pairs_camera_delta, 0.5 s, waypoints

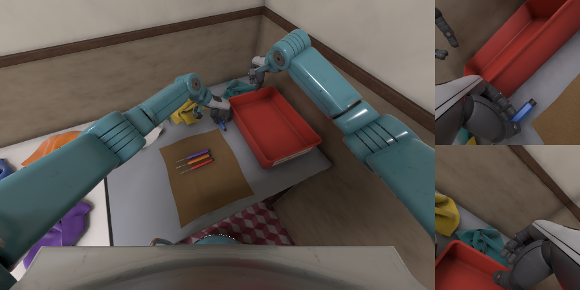R 139 -225 622, -1 47 88, -17 -87 46, 23, tips 15 28 124, 21 66 126, 4 66 125. L 13 -101 701, 1 53 85, -93 31 -18, 9, tips 15 -34 124, 21 -59 125, 4 -58 125. Base. Head 0 57. Camera 554, 0 -54 -84

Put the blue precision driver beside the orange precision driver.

R: position x=+0 y=+0 z=+0 grip=+1 thumb thumb_x=+0 thumb_y=+1 thumb_z=+0 index index_x=+0 index_y=+0 index_z=+0 middle middle_x=+0 middle_y=-1 middle_z=+0 | L: position x=-4 y=-5 z=-17 rotation rx=+0.5 ry=+0.7 rz=-1.3 grip=-9 thumb thumb_x=+1 thumb_y=-7 thumb_z=-2 index index_x=+0 index_y=+4 index_z=-1 middle middle_x=+0 middle_y=+3 middle_z=-1 | base forward=+0 left=+0 turn_left=+0.0
